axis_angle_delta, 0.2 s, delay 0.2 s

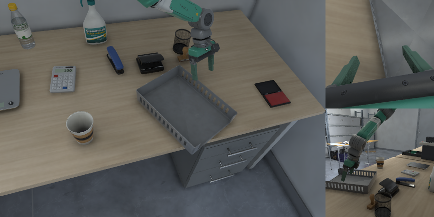R 368 295 121, 36 12 -92, 41 -91 5, 91. Camera 1006 -157 849, -55 25 -80, 30 95 9

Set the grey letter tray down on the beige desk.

position: -1.1 -0.4 2.7; rotation: -0.59 -0.12 -0.80 0.1; gripper: 11.0
